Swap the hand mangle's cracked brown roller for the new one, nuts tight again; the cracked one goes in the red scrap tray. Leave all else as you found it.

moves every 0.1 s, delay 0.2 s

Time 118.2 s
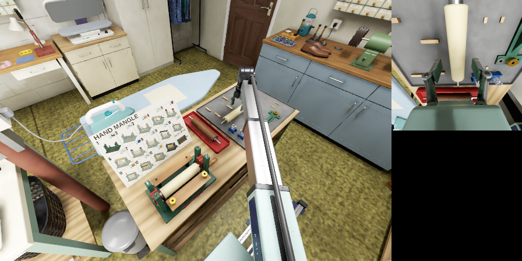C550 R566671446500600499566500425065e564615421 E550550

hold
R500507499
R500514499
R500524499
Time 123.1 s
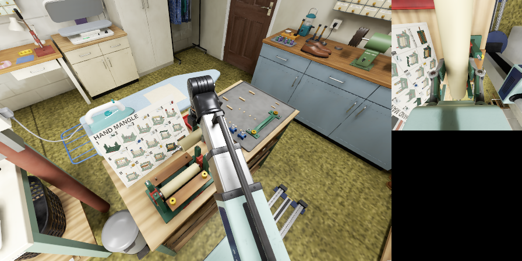C550 R501629352500600501566500425046e508580329 E550550

R462509445
R472518460
R482527475
R491535489
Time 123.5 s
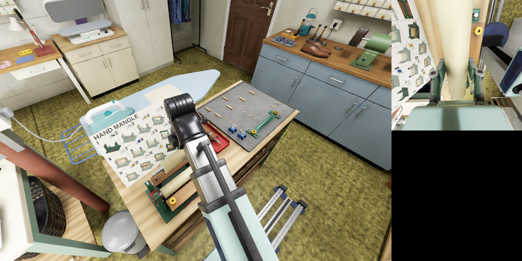C550 R487631331500600501566500425046e497582310 E550550

R496539496
R499537499500501500500
R500533500
R500527500
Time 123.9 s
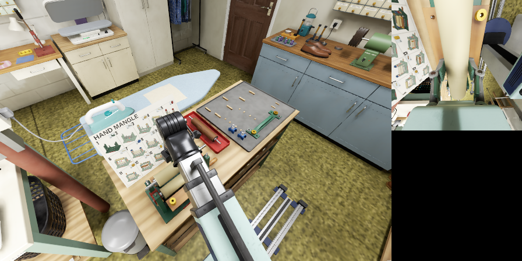C550 R482641325500600500566500425046e494591304 E550550

R500522500
R501515499
R501509500
hold
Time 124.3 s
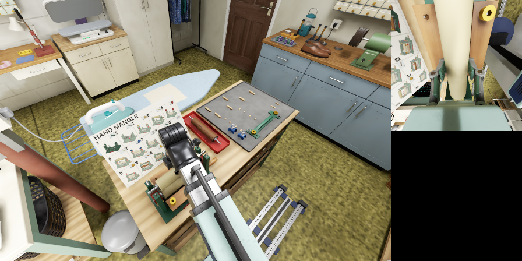C550 R482652325500600500565500424046e494600303 E550550

R500500500
hold
hold
hold
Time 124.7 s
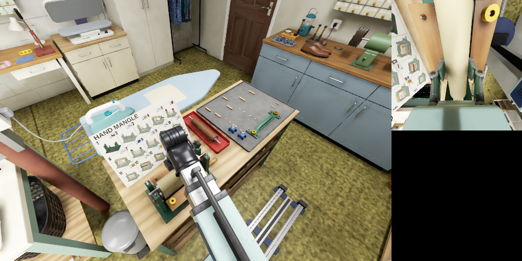C550 R483655325500600500565500424046e495602303 E550550

R500499500
R500501500
R500503500
R500505500
R500506499
R500506499
